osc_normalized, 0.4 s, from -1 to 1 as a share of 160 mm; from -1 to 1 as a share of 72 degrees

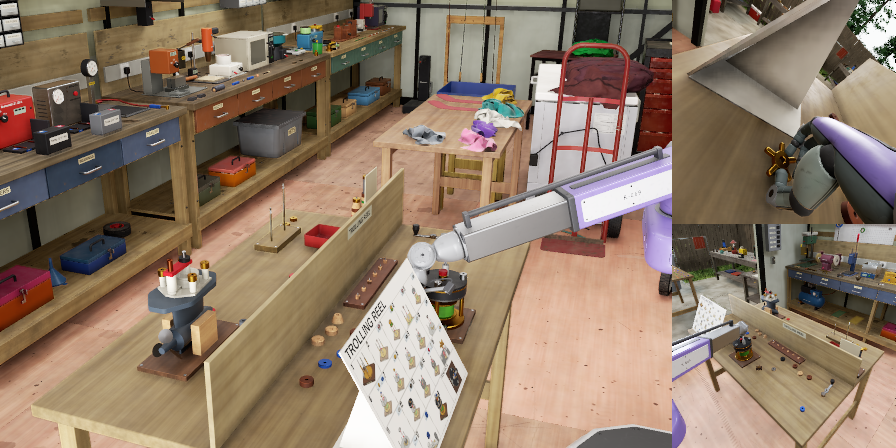R 668 456 -3, 0 0 -100, 23 97 0, 6, tips 18 31 104, 18 67 105, 6 36 87, -8 31 78, -18 32 70. Base. Camera 296 1930 907, 32 -88 -36, -94 -34 0

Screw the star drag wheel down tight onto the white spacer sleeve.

[0.000, 0.000, 0.000, 0.000, 0.000, 0.000, 1.00, 0.008, 0.045, -0.007, 0.007, -0.040, -0.013, 0.001, -0.021, -0.032, 0.001, -0.009, -0.037, 0.011, -0.005, -0.039, 0.000, 0.000, 0.000]
